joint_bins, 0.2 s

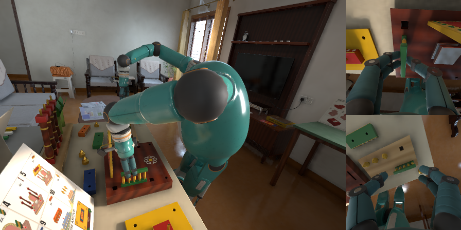R joints 110 62 -98 104 -75 73 -28, 464 -176 204, 0 0 -100, -3 -100 0, 67, tips 0 -43 145, 12 42 146, -12 41 146. L joints 82 90 -90 122 -82 70 -24, 323 331 109, -19 -5 -98, 34 -94 -2, 8, tips 0 13 146, 12 -12 146, -12 -11 148. Torso joints 471. Base. Camera 241 795 539, -9 -92 -38, -99 5 12

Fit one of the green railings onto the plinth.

128 128 128 129 128 127 132 127 128 131 128 128 125 128 128 125 128 128 128 128 128 128 128 128 0 128 130 130 128 126 129 128 127 129 128 128 128 128
